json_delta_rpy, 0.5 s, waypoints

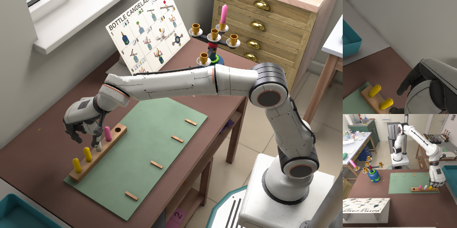R 732 219 921, -1 0 -100, 100 7 -1, 17, tips 21 39 177, 22 94 178, 9 61 105, -14 57 94, -31 56 85. Camera 187 834 1934, 24 -62 -75, -93 -37 1

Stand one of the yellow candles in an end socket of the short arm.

{"arm": {"position": {"x": 5.2, "y": 8.6, "z": -6.0}, "rotation": {"roll": 0.4, "pitch": -0.5, "yaw": 0.2}, "thumb": {"thumb_x": -0.5, "thumb_y": -0.7, "thumb_z": 0.1}, "index": {"index_x": 1.2, "index_y": -0.2, "index_z": 0.0}, "middle": {"middle_x": -0.1, "middle_y": 0.1, "middle_z": -0.2}, "ring": {"ring_x": -0.1, "ring_y": 0.4, "ring_z": -1.0}, "little": {"little_x": 0.9, "little_y": -0.2, "little_z": -0.7}}}
